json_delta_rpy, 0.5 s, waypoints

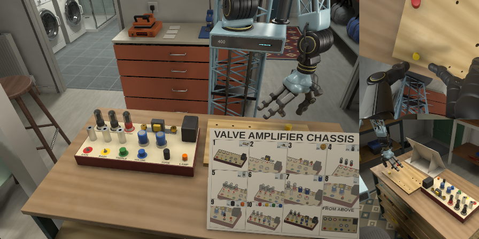R 467 292 113, 3 -5 -100, 49 -87 5, 47, tips 0 -36 176, 30 125 157, 0 34 178, -30 122 159. Base. Camera 1363 160 708, -74 -29 -61, -33 94 -5

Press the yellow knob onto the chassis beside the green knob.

{"arm": {"position": {"x": -4.7, "y": 6.6, "z": -44.0}, "rotation": {"roll": 0.7, "pitch": 0.3, "yaw": -0.1}, "thumb": {"thumb_x": 0.0, "thumb_y": 0.4, "thumb_z": -0.1}, "index": {"index_x": 0.0, "index_y": 0.1, "index_z": 0.2}, "middle": {"middle_x": 0.0, "middle_y": 0.1, "middle_z": -0.1}, "ring": {"ring_x": 0.0, "ring_y": 3.3, "ring_z": -3.2}}, "base": {"forward": -0.2, "left": 0.0, "turn_left": 0.0}}
